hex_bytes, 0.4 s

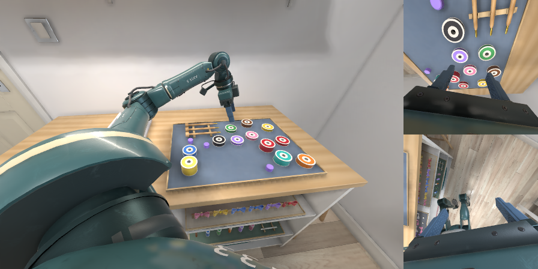R 458 78 -78, 0 100 0, 66 0 -75, 110. L 130 275 512, 34 94 -2, 22 -6 97, 72. Base. Head 49 37. Camera 1185, 0 60 80, 100 0 0

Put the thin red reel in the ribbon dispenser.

8008008008008008000003B1838A598D256F8C957A800800800800800
